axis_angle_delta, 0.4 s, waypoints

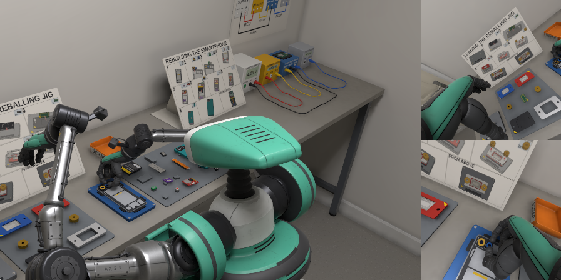R 595 -5 10, -17 33 -93, 98 0 -18, 3, tips 18 33 107, 18 57 108, 6 44 65, -10 42 58, -22 41 53. L 457 302 281, 0 0 -100, -100 0 0, 96, tips 15 12 123, 21 -106 124, 4 -106 125, -13 -107 122, -28 -104 102. Base. Camera -490 939 1055, 51 -70 -50, -75 -65 12

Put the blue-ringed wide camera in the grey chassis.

right position: 0.1 -0.1 -0.1; rotation: -0.71 -0.69 -0.12 0.1; gripper: 0.7; thumb: 0.0 -0.3 0.0; index: 0.0 0.3 0.0; middle: 0.0 0.0 0.0; ring: 0.0 0.0 0.0; little: 0.1 -0.1 0.0
left position: 0.0 0.0 0.0
base: 0.0 0.0 0.0
